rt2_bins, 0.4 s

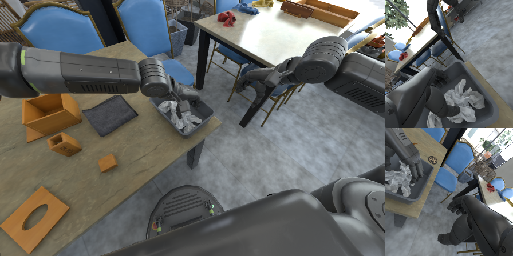R 416 -330 149, 0 0 -100, 98 21 0, 68, tips 15 5 125, 21 88 125, 4 88 125, -13 89 122, -27 90 109. L 450 -113 88, 0 0 -100, -42 91 0, 67, tips 15 -5 124, 21 -87 126, 4 -87 126, -13 -84 122, -29 -86 110. Base. Camera 139 -24 498, 48 -17 -86, -27 -96 4

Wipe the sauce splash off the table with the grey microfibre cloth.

0 128 128 128 128 128 128 73 128 128 128 128 128 128 128 128 128 128 128 128 128 128 128 129 174 154 128 128 165 74 128 128 128 128 128 128 128 128 128 128 128 128 129 128 128 128 128 128
